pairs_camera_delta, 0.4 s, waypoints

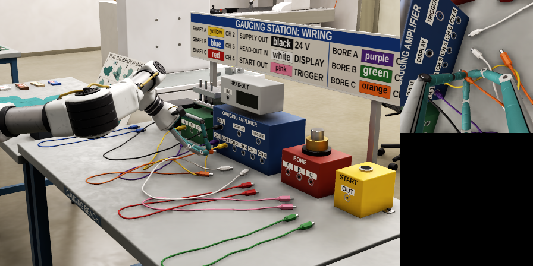R 18 50 1735, 69 59 41, -66 75 2, 8, tips 0 -8 198, 9 5 199, -12 6 199. Base. Camera 1447, -1 -96 -28

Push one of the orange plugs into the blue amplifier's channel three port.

position x=+38 y=-1 z=+24 rotation rx=+0.2 ry=-12.7 rz=-6.3 grip=-3 thumb thumb_x=+0 thumb_y=+4 thumb_z=-2 index index_x=-22 index_y=-4 index_z=-9 middle middle_x=+21 middle_y=-5 middle_z=-8 | base forward=+0 left=+0 turn_left=+0.0
